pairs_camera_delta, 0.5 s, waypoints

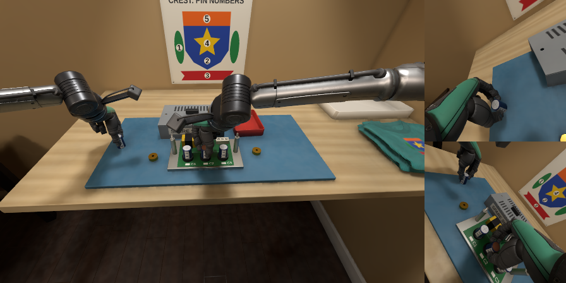R -21 22 488, 1 75 66, -46 -58 67, 20, tips 15 28 124, 24 63 126, 6 64 126, -10 40 66, -21 39 59. L -289 -10 544, 0 76 65, 42 59 -69, 20, tips 15 -28 125, 24 -64 126, 6 -63 126, -10 -40 66, -22 -39 59. Base. Head -3 33. Camera 393, 1 -76 -65

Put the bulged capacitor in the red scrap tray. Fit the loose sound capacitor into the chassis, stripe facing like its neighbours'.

R: position x=+1 y=-3 z=-3 grip=-19 thumb thumb_x=+1 thumb_y=+20 thumb_z=-7 index index_x=-1 index_y=-8 index_z=-3 middle middle_x=-1 middle_y=-10 middle_z=-5 ring ring_x=+0 ring_y=+0 ring_z=-6 little little_x=+0 little_y=+1 little_z=-4 | L: position x=+0 y=-8 z=-6 grip=-17 thumb thumb_x=+2 thumb_y=-21 thumb_z=-7 index index_x=-2 index_y=+10 index_z=-3 middle middle_x=+0 middle_y=+9 middle_z=-4 ring ring_x=+0 ring_y=+0 ring_z=-6 little little_x=+1 little_y=-1 little_z=-3 | base forward=+0 left=+0 turn_left=+0.0
